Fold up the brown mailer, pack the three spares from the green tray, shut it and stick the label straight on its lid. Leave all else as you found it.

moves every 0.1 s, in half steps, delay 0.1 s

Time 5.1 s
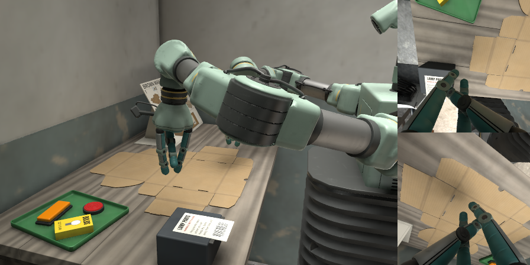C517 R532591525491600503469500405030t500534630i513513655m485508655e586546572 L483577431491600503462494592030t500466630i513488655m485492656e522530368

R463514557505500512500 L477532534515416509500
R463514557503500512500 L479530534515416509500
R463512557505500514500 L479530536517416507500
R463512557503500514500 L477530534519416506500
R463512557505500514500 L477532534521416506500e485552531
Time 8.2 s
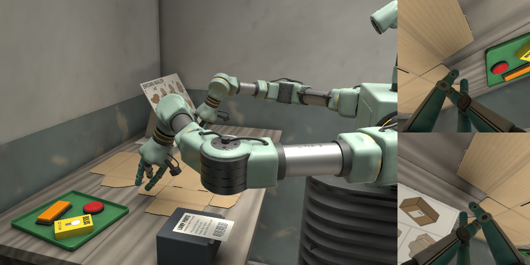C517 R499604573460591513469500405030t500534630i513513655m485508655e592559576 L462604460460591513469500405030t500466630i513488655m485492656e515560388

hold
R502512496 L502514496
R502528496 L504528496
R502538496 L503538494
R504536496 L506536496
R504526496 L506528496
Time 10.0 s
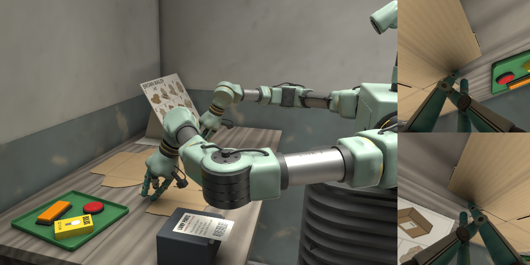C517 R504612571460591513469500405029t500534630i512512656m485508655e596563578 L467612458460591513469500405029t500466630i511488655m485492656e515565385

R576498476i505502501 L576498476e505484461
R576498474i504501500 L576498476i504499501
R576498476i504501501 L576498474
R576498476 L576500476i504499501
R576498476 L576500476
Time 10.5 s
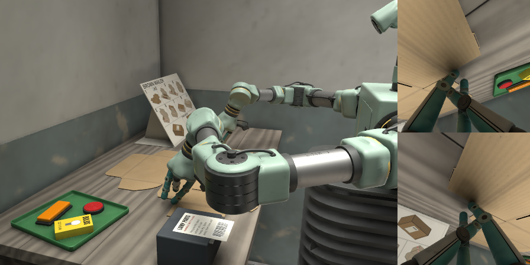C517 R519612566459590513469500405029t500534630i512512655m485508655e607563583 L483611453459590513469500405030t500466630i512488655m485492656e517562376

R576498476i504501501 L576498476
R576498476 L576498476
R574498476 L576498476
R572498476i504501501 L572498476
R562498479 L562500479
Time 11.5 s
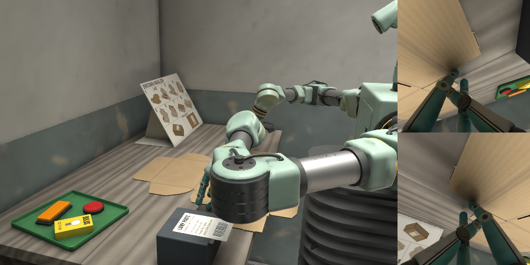C517 R542612559460591513469500405030t500534630i513512655m485508655e625563588 L506612446460591513469500405030t500466630i513488655m485492656e518562369

Ri503502501
hold
R500490500i504502501 L498486498
R496476502i502501501 L494466499
R489466507496500502500i501500500 L513456513496510496500
R479464512488498505500i498499500 L553464540489526489500i499500500
R467474519476498506500 L598480566483544483500i497500499
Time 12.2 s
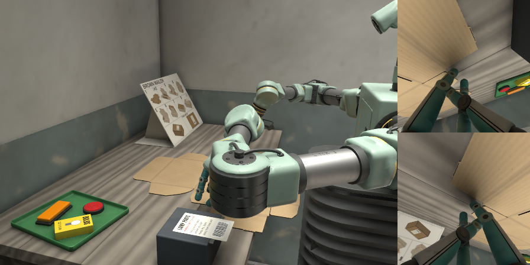C517 R541608560459591512470499405032t500534630i515514656m485508655e625562588 L506607446461591513467499406032t500466630i516487656m485492656e518560369

R456486526465496509500i498499500e508504501 L621492584480556480500
R448494528455494512500 L630496588480560480500
R442496529451494514500 L630498588484560479500
R442496529449494514500 L630500586486560479500
R440496527449494514500 L629500584490560477500
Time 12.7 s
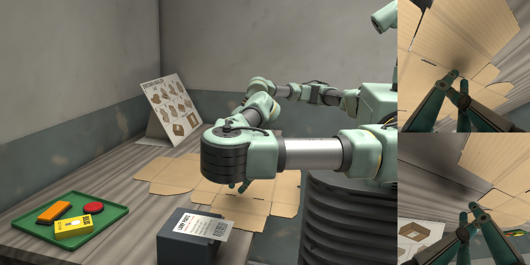C517 R531607564454588486474471408030t500534630i513513656m485508655e627563588 L530606463479597512433495426030t500466630i513487655m485492656e515555390

R442496527449494514500 L629502584492562477500
R440496527449494516500 L631500583494562476500
R442498527449494514500 L632500585496562478500
R440500527449492514500 L630500586498562478500
R452498522459494511500 L608500569500552482500
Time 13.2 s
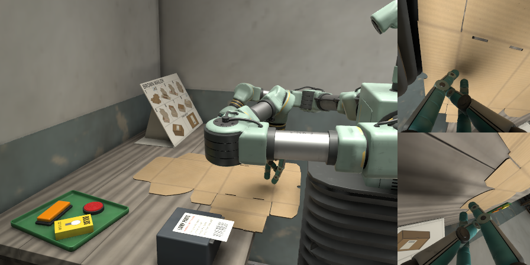C517 R518606570447572454482438424030t500534630i513512656m485508655e620569586 L558607481499599511408504461030t500466630i513487655m485492656e517557416

R469498513475496508500 L568500543
L531498515501514494500
R500496496498500502500
hold
L500498498
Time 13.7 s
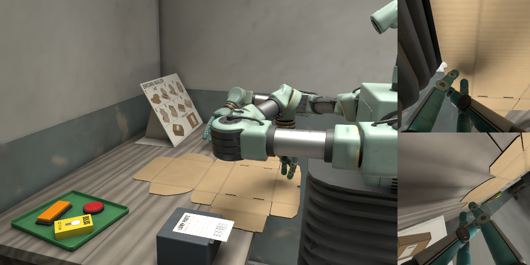C517 R513606572446562443487426434030t500534630i513512656m485508655e612573583 L569607489508599510403510479030t500466630i513487655m485492656e521560429

L500500500
L500514498
L502528496
L504532496
L504526496
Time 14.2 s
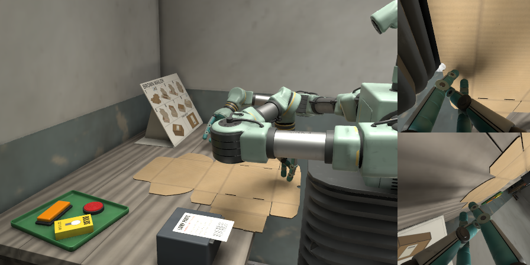C517 R513606572446561443487426434030t500534630i513512656m485508655e613573583 L569610489508599510403511479030t500466630i513487655m485492656e521561428

L502518498
L502516498
L500514498i500501500
L502516498
L502516498m499499500
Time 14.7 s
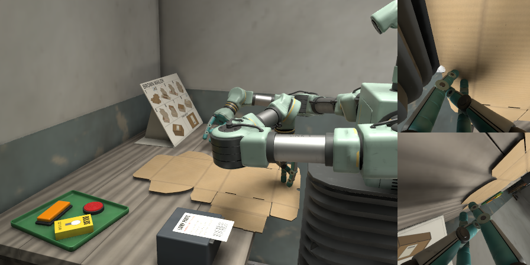C517 R513606572446562443487427434030t500534630i513512656m485508655e613573583 L569614489508599511403511479030t500466630i513488655m485492656e521565428

L502516496m498499500
hold
L502506496m500499500
L502502498i500499500
hold
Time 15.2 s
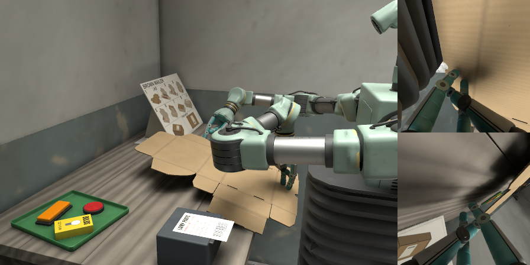C517 R513606572446562443487426434030t500534630i513512656m485508655e613573583 L569616489508599511403511479030t500466630i513488655m484492656e521566428

hold
R492504479494498504500 Lm501500500
R485510459491496511500
R477518442487494515500
R475518438487494515500
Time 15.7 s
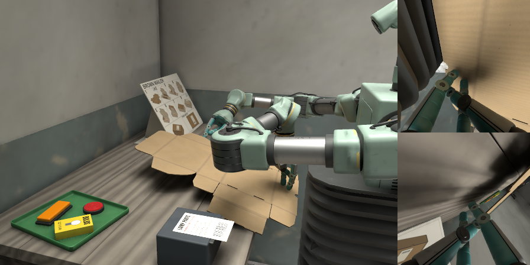C517 R512607568445558440490424436030t500534630i513512656m485508655e612574583 L569616489508599511403511479030t500466630i513487655m485492656e521567428

R475514436487492513500
R472508434487490511500
R473502436489488511500
R475500438491486509500
R482496455
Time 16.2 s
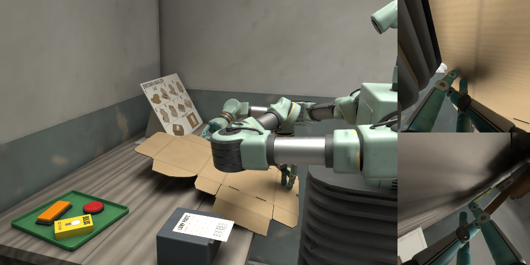C517 R506610556444547432501418442030t500534630i513512656m485508655e608581580 L569617489509599511403511479030t500466630i513487655m486490656e521567428

R492496473
Lm499503499
hold
hold
L500488498m500504499
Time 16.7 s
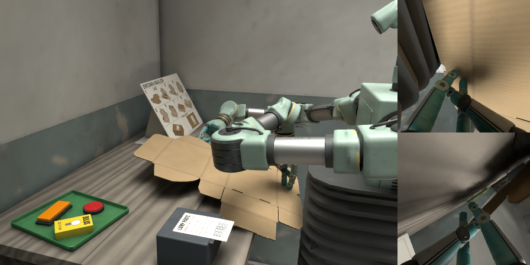C517 R504610551446545429504417444030t500534630i513512656m485508655e605583578 L569617489509599511403511479030t500466630i513487655m486490655e521567428

L500476498m498503500
L498466500m497503501
L496464500500504504500m500500501
L480466506498512518500m501499500
L465468509495520533500m502499500
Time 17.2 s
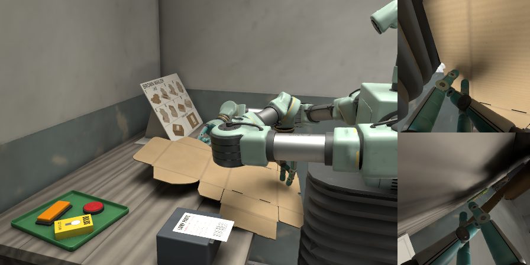C517 R504610551446545429504417444030t500533630i513512656m485508655e605583578 L569612489508599510403510480031t500466630i513487655m483493656e521564428

L451470514490526543500
L447470514490528547500
L445470515490528549500
Rt500501499 L445472515490528549500
L445472515490528549500
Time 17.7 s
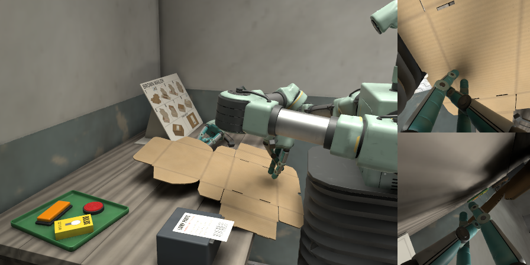C517 R504610551446545429504417444030t500533630i513512656m485508655e605583578 L558606492479598506402479498030t500466630i513487655m485492656e524546435

L447476514490528547500
L459490509491522537500
L472510504494514525500
L488530501
L496540498
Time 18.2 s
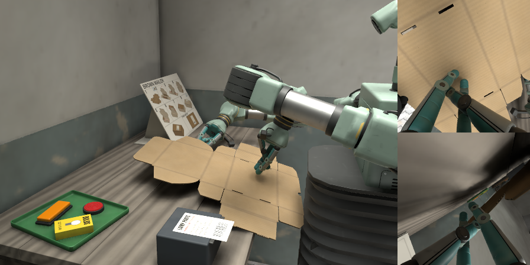C517 R504610551446545429504417444030t500534630i513512656m485508655e605583578 L548604495455589505412455515030t500466630i513487655m485492656e530532441

L500538498
L502530498
L502524498
Rt500501499 L502522498i499500500
L500520498i499499500m500497500
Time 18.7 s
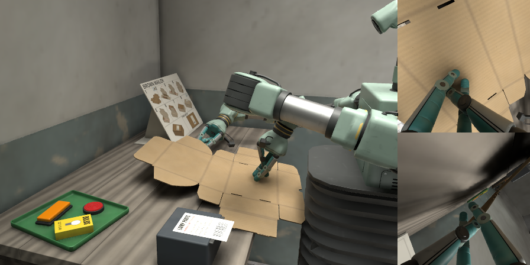C517 R504610551446545429504417444029t500532631i513512656m485508655e605583578 L548610495454589505413454515028t500466630i512490655m485495655e530536442

Rt500502497 L498516498
Rt500503496 Li499496501m499495501
Rt500503497 Li499495501m499495501
Rt500500501i500502500 Li501493501m498494501
Rt500500501i500503500 Li504490501m498493501
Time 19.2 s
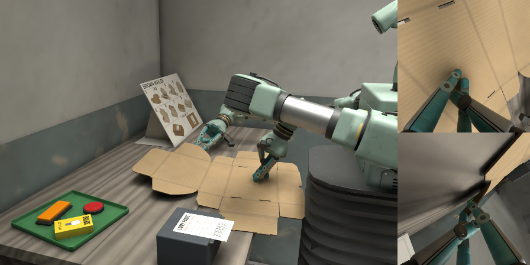C517 R504610551446545429504417444030t500535628i513511655m485508655e605583578 L548612495454589505413454516025t500466630i511493655m486495655e530538443

Rt500499501 L498510496i501491501m497493501
L498512496500500500500i502490501
L498514496i502489500m496493502
Ri500504500 Li502488500
Li502487500m496492502
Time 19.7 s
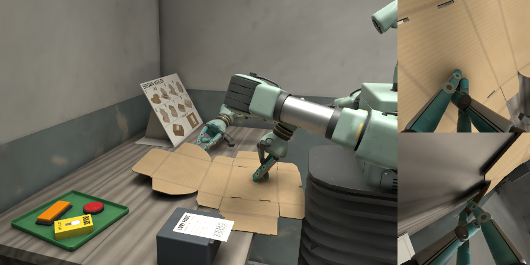C517 R504610551446545429504417444029t500534630i513511655m485508655e605583578 L548612495454588505413454516025t500466630i511493655m487495655e530538443

Li502486500m495491502
Ri500505500 Li503485500
Ri499505500 Li503484499
Ri498504500 Lm495490502
L498516496i503483499m495490501e506488505
Ri498504500 Li502484499m494490501e515464509
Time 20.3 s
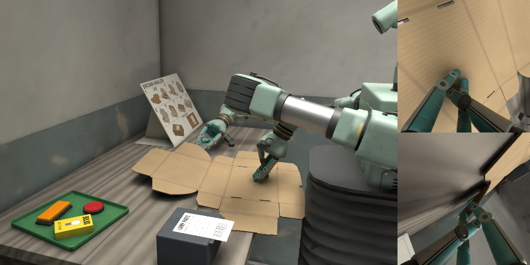C517 R504610551446545429504417444029t500534630i513512655m485508655e605583578 L548612495454588505413453516026t500466630i512490654m487494655e530538443

Ri499504500 Li501484501m494490502e527442516
Ri499504500 Li506481502m494490502e534436517
Li500484502m495491502e540436521
Lm493490502e544436522
Li506481502e548440524
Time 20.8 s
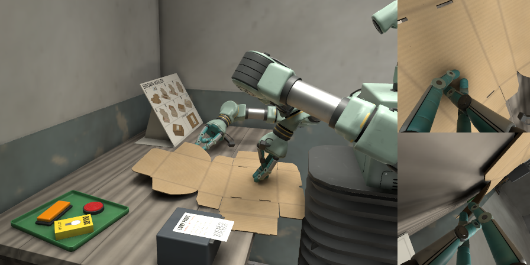C517 R504610551446545429504417444029t500534630i512512655m485508655e605583578 L548612495453588506413453516027t500466630i512489653m487493654e535525445

Ri499505500 Li505481502e538458521
Li505482502m495491502
Li501484502
Li505482502
Ri499504500 Li504482502
